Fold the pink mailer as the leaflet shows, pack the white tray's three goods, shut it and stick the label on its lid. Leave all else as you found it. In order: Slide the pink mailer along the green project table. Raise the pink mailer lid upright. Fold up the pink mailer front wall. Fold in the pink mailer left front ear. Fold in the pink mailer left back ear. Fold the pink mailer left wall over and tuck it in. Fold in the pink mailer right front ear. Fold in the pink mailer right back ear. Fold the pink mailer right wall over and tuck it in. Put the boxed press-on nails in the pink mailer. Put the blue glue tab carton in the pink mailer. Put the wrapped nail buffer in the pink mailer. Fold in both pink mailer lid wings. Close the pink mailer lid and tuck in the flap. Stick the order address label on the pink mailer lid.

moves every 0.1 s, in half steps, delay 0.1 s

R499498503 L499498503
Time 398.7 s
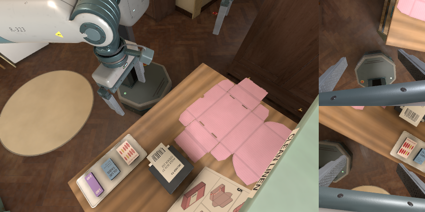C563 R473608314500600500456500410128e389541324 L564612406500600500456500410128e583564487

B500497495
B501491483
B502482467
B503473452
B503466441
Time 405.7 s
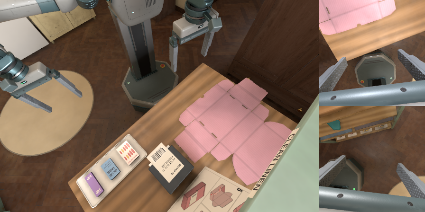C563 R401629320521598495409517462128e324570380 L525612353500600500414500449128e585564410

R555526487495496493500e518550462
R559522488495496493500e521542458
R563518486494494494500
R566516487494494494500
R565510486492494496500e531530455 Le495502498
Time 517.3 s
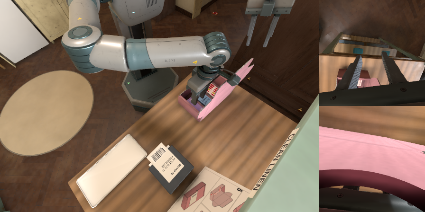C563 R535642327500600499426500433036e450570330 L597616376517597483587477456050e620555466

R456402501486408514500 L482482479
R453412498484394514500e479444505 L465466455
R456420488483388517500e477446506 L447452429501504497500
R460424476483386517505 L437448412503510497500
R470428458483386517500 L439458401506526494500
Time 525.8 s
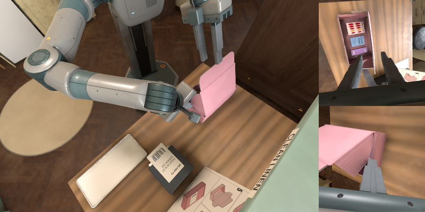C563 R526638319539585534436552444000e419581325 L540596338529590467560456433046e578526422

hold
hold
R503514503 L511524494501500502491
R504528505501502502500 L520548484501500502482
R504538505 L526568478
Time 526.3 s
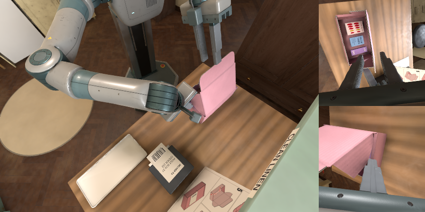C563 R526639319539586534436552443000e419582325 L540596337529590467559456432037e578527422

R503538501 L528570477501500502472
R501526502 L521550486
L511528494
R497520503499500503500
L511528494499500498500
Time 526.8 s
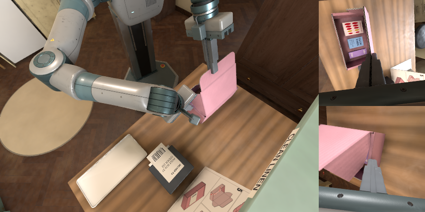C563 R527643319540585534435552444000e420585325 L543605334529590466559456432002e580533419

R497520503 L508530499487500488500
L503534503472500474500
L499538509460500465500
L498540511456500460500e458486479
L498540511456500460500e445494464
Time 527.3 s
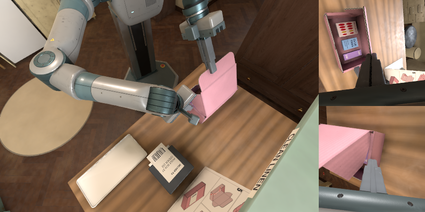C563 R527643319540585533435552445000e420585325 L542606335539580454552440440002e578530419

L499540509456500460500
L501540508456500460500
L501540508458498460500
L501538508459498462500
L501536508459498462500
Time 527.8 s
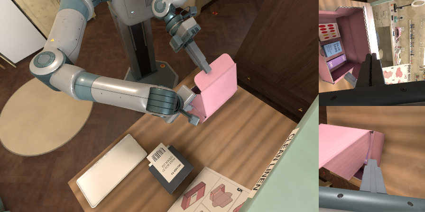C563 R527643319540585534435553445000e420585325 L540610337559543431528410468002e564531410

L501534508459498462500
L502530506459498463500
L504524505472498476500
L503516503490498491500
L504510505515498512500e515480512
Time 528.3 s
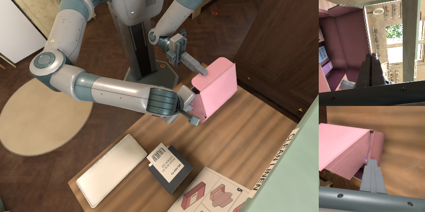C563 R527643319540585534435553445000e420585325 L539614339565501424501400499002e546546396

L503506508534498530500
L501508510546498541500
L500508511550498544538
L501510508540498535500
hold
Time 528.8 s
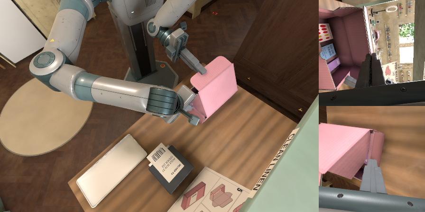C563 R527643319540585534435553445000e420585325 L538615340563524426516403482007e554538401

hold
L494496506503500503506
L485488518503500503500
L474476535504500505506
L463466545505500507500
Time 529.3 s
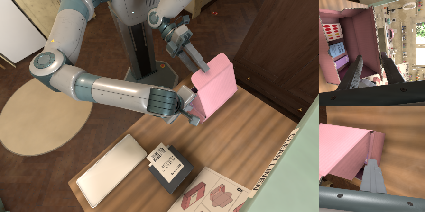C563 R527643319540585534436553445000e420585325 L538615341561538430525407471046e559535405

L464460547509500507508
L481450526518500515500e526452544
L504438501530500523500
L522432477535500532500
L527436469535500532500
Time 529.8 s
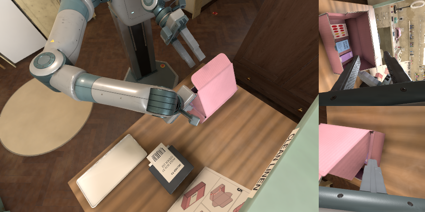C563 R527643319540585534436553445000e420585325 L532607347557549435532413463060e561527412

L521454476524502525500
hold
hold
L502496499
hold
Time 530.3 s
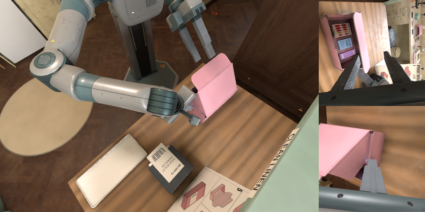C563 R527643319540585534435553445000e420585325 L536598343548567444544426449060e572523421

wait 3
L503502501
hold
hold
L503500501
hold
hold
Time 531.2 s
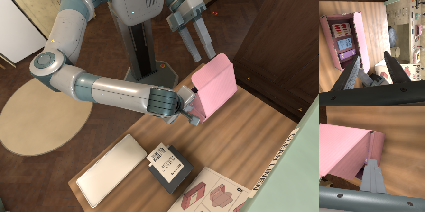C563 R527643319540585534435553445000e420585325 L536598343548567444544426449060e572523421

L516510486504500501500
L527522474
L530524472505500502500
L521522480
L508522493503500501500
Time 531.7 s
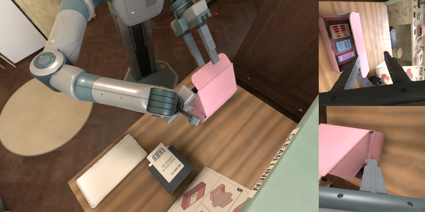C563 R527643319540585534435553445000e420585325 L540601339548569445545428448060e574526420

L499526503503500503500
L496534508504500505500
L494540508506500504500
L495544510506500504500e502520487
L495544510506500504500
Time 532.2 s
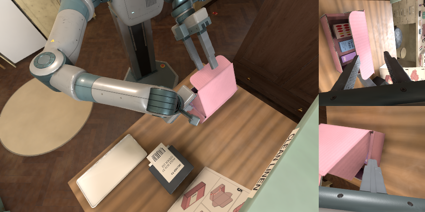C563 R527643319540585534435553445000e420585325 L540606339546571447546430446060e576529418

L496532508506500504500
hold
L501508502
hold
hold
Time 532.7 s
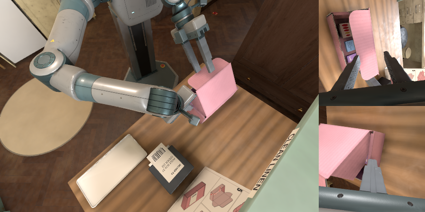C563 R527643319540585534435553445000e420585325 L538612341544574449548433443060e576532417

hold
L502518499506500504500
L504534499513500512500
L505550496524500521500
L508558493532500529500
L511560490537500532500
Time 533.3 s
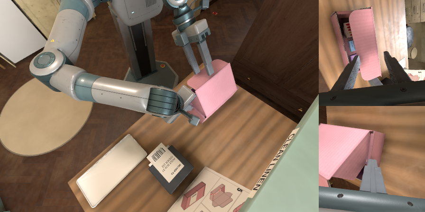C563 R527643319540585534435553445000e420585325 L538615341541578453551438440060e578535416

L515560488537500533500
L516558486535500532500
L519558483532498529500
L519554483528498526500
L517548483528500524500
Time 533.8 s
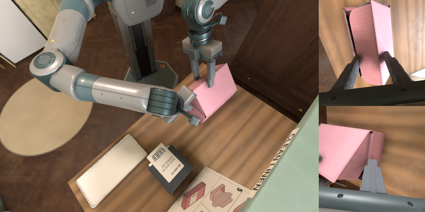C563 R527643319540585534435553445000e420585325 L541628338520595478562470427061e584548414

L511540490524500521497
L507532495521500518509
L499528504516500516500
L495526510515500512500
L492526513512500509500
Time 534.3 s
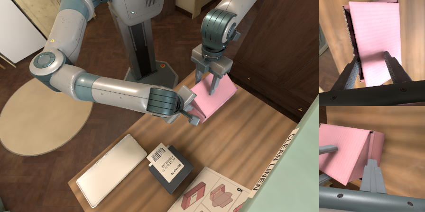C563 R527643319540585534435553445000e420585325 L542635336506600494565492424061e585557411

L492526513512500509505
L492528513
L492528513
L494526513
L495524510e499510496
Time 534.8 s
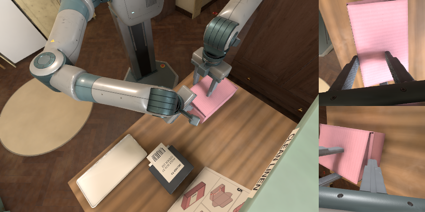C563 R527643319540585534435553445000e420585325 L540639338501600499565499424066e585561410

L497520510
L498516507
L498512505
hold
hold
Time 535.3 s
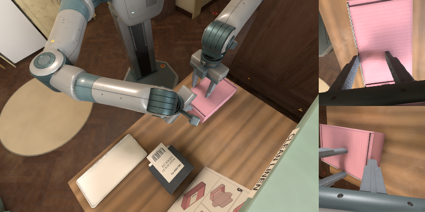C563 R527643319540585534435553445000e420585325 L540642339501600499565499424067e585562410

R496490499e506486500 L498480505e498508494
R490464495495498504500e502470499 L500454506e497478503
R468436475486492503500e487454500 L517436507
R447416457473482501500e473442501 L541436507499500498488
R431422442452466502500e465434504 L564456507497500499500
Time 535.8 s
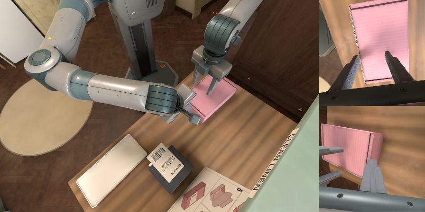C563 R525640317538586533435551443000e419581325 L540637339500600500565500424066e585559411

R425440433431450503500 L582478505497500499481
R426458429419440505500 L592494503497500499500
R427466426413436505510 L598498501497502497482
R428474430410436504509 L594500503
R432482433408436505506 L586500503497502497483
